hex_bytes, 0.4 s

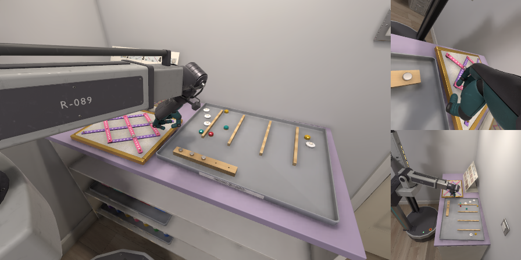R -108 401 567, 1 98 19, -97 6 -23, 7, tips 17 29 104, 18 67 105, 6 37 87, -9 32 79, -18 32 70. Base. Camera 458, -1 58 81, 100 1 0

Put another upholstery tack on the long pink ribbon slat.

BFC55A77085F64DA62EAA800800800800800800800800800800800800800800800800800800
